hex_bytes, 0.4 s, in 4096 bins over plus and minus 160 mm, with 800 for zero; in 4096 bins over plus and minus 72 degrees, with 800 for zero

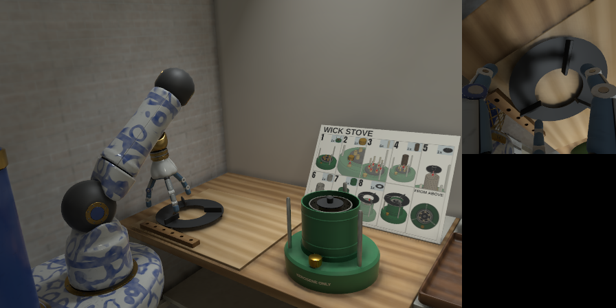R -238 493 1213, 12 99 -2, 98 -12 -16, 142, tips 0 -80 147, 70 40 147, -70 40 147. Base. Camera 559, -2 27 96, 100 7 0

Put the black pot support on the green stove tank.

7F77E094B7FE81080326780086781B7737A38298917AF82A800800800
